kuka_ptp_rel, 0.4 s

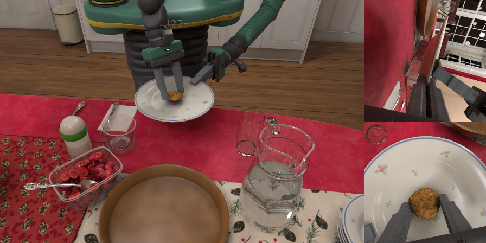R joints 5 33 33 141 57 -18 116, 386 -34 132, 31 16 -94, 45 -89 0, 47. L joints 112 110 24 139 36 8 -102, 321 49 113, 63 -76 -16, 10 -13 99, 4. Torso joints 679. Camera 1094 -135 616, -75 14 -64, 18 98 0

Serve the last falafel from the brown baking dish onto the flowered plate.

R: PTP_REL {A1 0.91, A2 2.54, A3 0.97, A4 0.04, A5 -2.70, A6 -2.36, A7 1.81}
R: GRIP(45.4)
L: PTP_REL {A1 0.06, A2 0.07, A3 -0.03, A4 0.04, A5 -0.01, A6 -0.12, A7 -0.06}
L: GRIP(0.3)
